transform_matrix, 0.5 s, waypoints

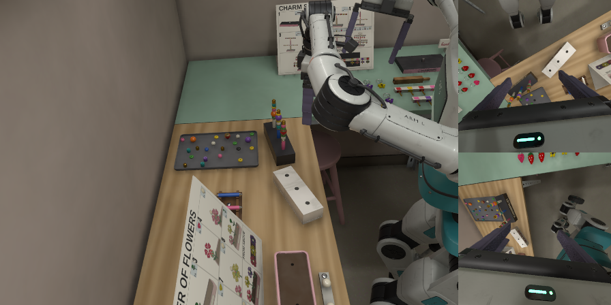R 327 -234 322, 16 28 -95, -98 -10 -19, 128. L 440 -15 259, 0 0 -100, 0 100 0, 128. Base. Camera 280 855 864, 34 -67 -66, -92 -38 -9
right matrix: 0.149 -0.976 0.160 0.327 -0.956 -0.101 0.275 -0.234 -0.252 -0.194 -0.948 0.322; gripper: 0.128
left matrix: -1.000 -0.002 0.000 0.440 -0.002 1.000 0.000 -0.015 0.000 0.000 -1.000 0.259; gripper: 0.128
base: 0.000 0.000 0.000

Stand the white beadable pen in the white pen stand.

right matrix: 0.149 -0.976 0.160 0.327 -0.956 -0.101 0.275 -0.234 -0.253 -0.194 -0.948 0.322
base: 0.123 0.000 0.004
